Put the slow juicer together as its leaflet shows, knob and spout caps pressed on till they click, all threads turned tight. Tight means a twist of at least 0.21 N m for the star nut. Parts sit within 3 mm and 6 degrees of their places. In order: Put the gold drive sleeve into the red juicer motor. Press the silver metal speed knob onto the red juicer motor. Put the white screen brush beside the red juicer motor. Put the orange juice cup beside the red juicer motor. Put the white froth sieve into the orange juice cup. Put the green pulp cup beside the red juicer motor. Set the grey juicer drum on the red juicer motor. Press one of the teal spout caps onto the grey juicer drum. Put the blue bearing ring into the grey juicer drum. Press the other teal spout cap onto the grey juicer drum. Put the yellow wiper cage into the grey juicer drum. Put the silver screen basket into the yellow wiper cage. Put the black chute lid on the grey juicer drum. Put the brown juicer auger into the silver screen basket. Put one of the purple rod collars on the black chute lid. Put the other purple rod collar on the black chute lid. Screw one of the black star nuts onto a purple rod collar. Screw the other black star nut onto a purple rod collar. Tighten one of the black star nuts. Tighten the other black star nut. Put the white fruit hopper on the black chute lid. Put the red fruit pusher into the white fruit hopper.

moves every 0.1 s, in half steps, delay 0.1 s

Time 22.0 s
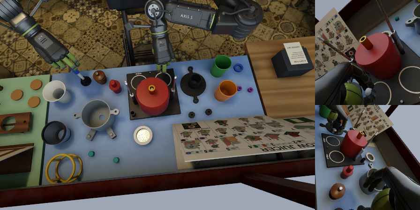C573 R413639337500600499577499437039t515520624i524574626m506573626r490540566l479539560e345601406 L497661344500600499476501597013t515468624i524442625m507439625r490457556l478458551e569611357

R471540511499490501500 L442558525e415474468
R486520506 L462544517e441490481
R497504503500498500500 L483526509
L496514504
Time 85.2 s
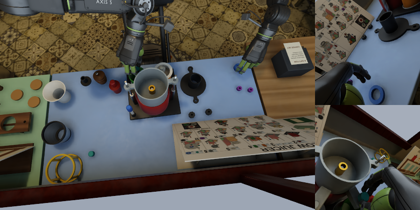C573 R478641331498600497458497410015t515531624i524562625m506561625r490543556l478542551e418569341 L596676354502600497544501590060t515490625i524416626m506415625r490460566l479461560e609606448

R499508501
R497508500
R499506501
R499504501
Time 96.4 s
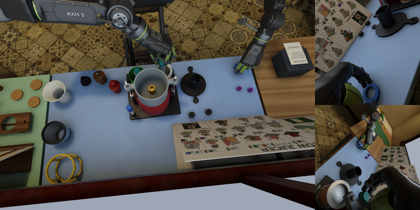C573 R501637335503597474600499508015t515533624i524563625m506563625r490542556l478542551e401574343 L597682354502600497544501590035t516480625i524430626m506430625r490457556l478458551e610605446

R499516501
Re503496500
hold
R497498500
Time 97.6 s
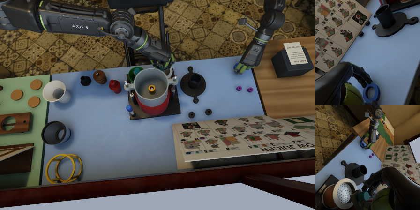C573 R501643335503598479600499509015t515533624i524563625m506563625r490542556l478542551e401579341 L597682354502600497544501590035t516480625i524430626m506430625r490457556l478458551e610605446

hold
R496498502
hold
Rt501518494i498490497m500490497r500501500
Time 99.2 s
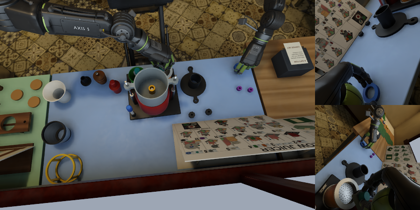C573 R501645335504598479600498509015t515533624i523562625m506563625r490543556l478542551e401581340 L597682354502600497544501590035t514480624i524430626m506430625r490457556l478458551e610605446

R496504499t500496500i500504500m501504500
R496494499t500493500i500507500m500506500r500499502l500499501
R497480500500502500500t500493500i500508500m500506500r500498503l500498504
R499468501m500503500r500497505l500499503e502476507
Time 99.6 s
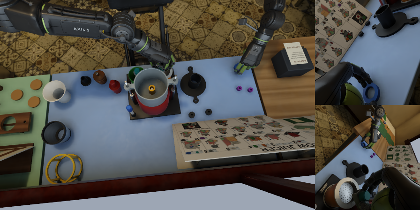C573 R501644335503598480600499509025t515528624i523568625m506568625r490543557l478541551e401581340 L597682354502600497544501590035t515480624i524430626m506430625r490457556l478458551e610605446

R497466503t500498500i500500501r500499506l501499505
R497478503m500499500r500500504
Rr500501504
Ri500499500r500500502l500500502
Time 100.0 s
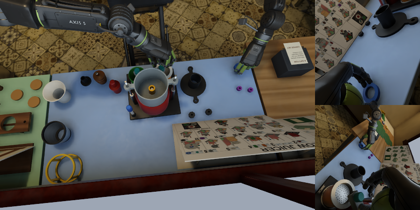C573 R501639335503598479600499509031t515524624i523570626m506570625r490541563l478540557e401577342 L597682354502600497544501590035t515480624i524430626m506430625r490457556l478458551e610606446

Rr500500502
R499498501
Rt500496501i500505501m500502501r500499502
Rt500485502i500517502m500512502r500497512l501498505 Lt503482496
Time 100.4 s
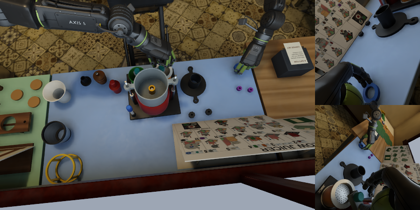C573 R501639335503598480600499509030t515524624i523569626m506569625r490541565l478540558e401577342 L597682354502600497544501590035t515480624i524430626m506430625r490457556l478458551e610606446

Rt500473501i499526501m499523502r499506537l501500526
Rt501469498i498530497m498526501r497541554l498522547
Rt501477496i498521496m498526498r498565543l491557542
Rr499553521l492561521
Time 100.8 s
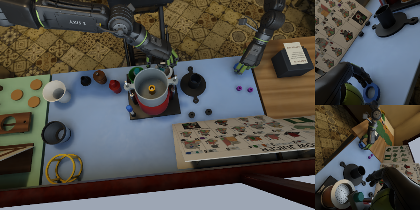C573 R501639335503598480600499509086t515496625i522599626m505593627r488558614l478546596e401577342 L597682354502600497544501590035t516480624i524430626m506430625r490457556l478458551e610606446

Rt500495499r500529502l495545497
Rr500513498l501513495
Ri500496501m500507499r499498500l500496502
Ri500492502m500508498r499492501l497495502
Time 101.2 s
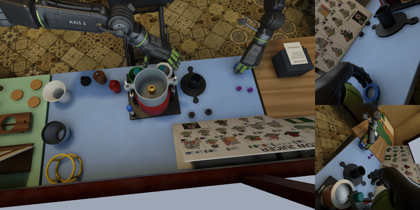C573 R501639335503598480600499509096t515488623i521606624m504606625r488603622l473598606e401577342 L597682354502600497544501590035t516480624i524430626m506430625r490457556l478458551e610606446

Ri501492502m500508498r497492502l497498501
Ri502492502m500508498r497492501l497498501
Ri502492501m500508497r498492501l500494502
Ri501492501r499492501l500496502
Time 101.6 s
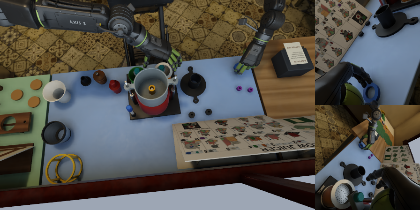C573 R501639335503598480600499509096t515488623i523596626m504617623r485593624l469593608e401577342 L597682354502600497544501590035t516480624i524430626m506430625r490457556l478458551e610606446

Ri500492501m500505498r500492500l500499500
Ri500492501r501492500l500499500
Ri500492500m500502500r501492500l500499500
Ri499492500m500502500r501492499l501497501
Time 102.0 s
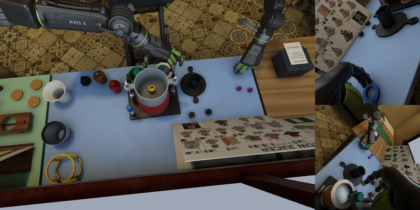C573 R501639335503598480600499509096t515488623i523586628m504623621r485582624l469589609e401577342 L597682354502600497544501590035t516480624i524430626m506430625r490457556l478458551e610606446

Ri499492500r501492499l501497501
Ri499494500m500502500r501492499
Ri500494500m500502500r501494499l500500499
R499494501i500494500m500502500r501494499l500501500 L497496500t500482496
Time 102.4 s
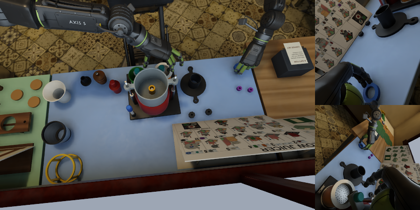C573 R501639335503598480600499509096t515488623i522577627m504625621r486573624l470586610e401577342 L597682354502600497544501590035t516480624i524430626m506430625r490457556l478458551e610606446

R499478501i500494500m500502500r501494499l500500499 L494488500
R496460499i499494499m500502499r500495500l501498500 L487476502
R483440489501506499500i499494499r500495500l500500499 L468458505
R468428476501514499500i499494499r500495500l501497500 L447442508500502500500
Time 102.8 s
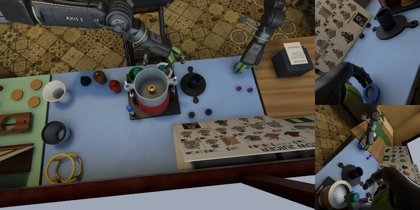C573 R501634334503598480600499508096t515488623i522569627m504628620r487566623l471585609e400576342 L595679354502600497544501590035t515480624i524430626m506430625r490457556l478458551e610606447

R450432459504522498500i500495500r501494499l501496500 L430434508501504499500
R436442446507528495500i500495499r501495499l501495501e450488527 L421432509501504499500
R428450439507530495500i500495499l501496500e447490530 L417432507501504501500
R425454436508532497500i500495499l501497500 L418430506501504501500
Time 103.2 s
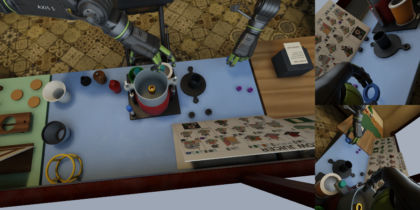C573 R489620325502598483599496490093t515488623i521563626m504628620r487560622l471582610e391572348 L579665356503600498546501589035t515480624i524430626m506430625r490457556l478458551e609606450

R428464436508532497500 L418434503501504501500
R427476435506532497500l500498500 L416438496500504500500
R424498435506532497500l500497500 L414444483500504500500t502482496i499511497
R421516432508532497500e468516517 L413448474501504501500
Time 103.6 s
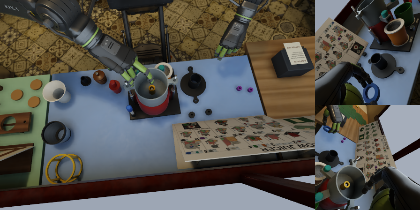C573 R474613311501599488594495467091t515488623i521559625m504628620r488559622l472578609e381573353 L562651356503600498548501587035t515480624i524430626m506430625r490457556l478458551e610604445

R420526431508532497500e472516515 L411450467501504501500
R421526432506532497500e475518512 L411452464501504501500
R421526432506532497500e482518508 L410452465499504501500
R421526432507532495500 L410452465499504501500e479448388
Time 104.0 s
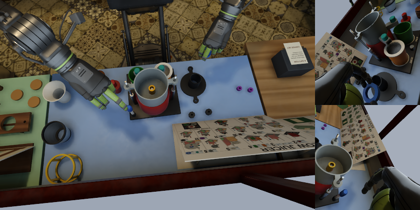C573 R457619296501600494583495445091t515488623i521559625m504628620r488559622l472576609e375577356 L543641349502600499551500586035t515480624i524430625m506430625r490457556l478458551e612598423

R421526435507532495500 L411450467500504500500e469440392
R421526435506532497500 L412450465500504500500
R423526436507532498500 L414454467
R424528435507532498500 L414454464500504503500
